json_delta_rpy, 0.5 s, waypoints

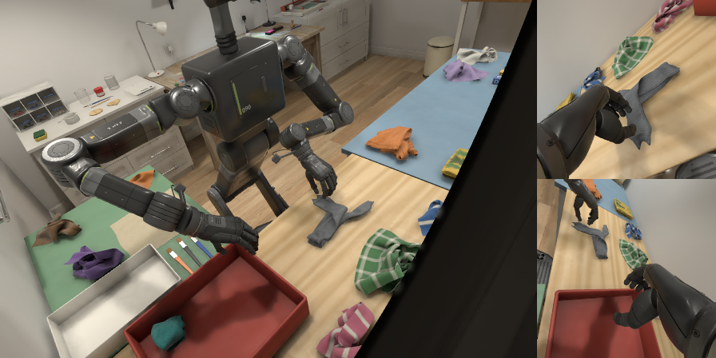R 354 -361 993, 3 4 -100, 53 85 5, 59, tips 15 10 124, 21 84 125, 4 84 125, -13 85 122, -27 87 110. L 303 24 859, 12 0 -99, -99 3 -12, 23, tips 15 -27 124, 21 -66 125, 4 -66 125, -13 -66 122, -27 -68 109. Base. Camera 843 -561 1619, -63 44 -64, 68 72 -17

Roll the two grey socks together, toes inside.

{"right": {"position": {"x": 0.1, "y": 0.1, "z": 0.0}, "thumb": {"thumb_x": 0.1, "thumb_y": -0.3, "thumb_z": 0.0}, "index": {"index_x": 0.0, "index_y": 0.2, "index_z": 0.0}, "middle": {"middle_x": 0.0, "middle_y": 0.2, "middle_z": 0.0}, "ring": {"ring_x": 0.0, "ring_y": 0.2, "ring_z": 0.0}, "little": {"little_x": 0.1, "little_y": 0.0, "little_z": 0.0}}, "left": {"position": {"x": 33.2, "y": -6.5, "z": 25.1}, "rotation": {"roll": 0.1, "pitch": 1.7, "yaw": 18.1}, "grip": 0.23, "thumb": {"thumb_x": 0.0, "thumb_y": -0.8, "thumb_z": 0.1}, "index": {"index_x": 0.0, "index_y": 0.7, "index_z": 0.2}, "middle": {"middle_x": 0.0, "middle_y": 0.7, "middle_z": 0.0}, "ring": {"ring_x": 0.0, "ring_y": 0.7, "ring_z": 0.0}, "little": {"little_x": 0.1, "little_y": 0.7, "little_z": 0.0}}, "base": {"forward": -0.1, "left": 0.0, "turn_left": 0.0}}
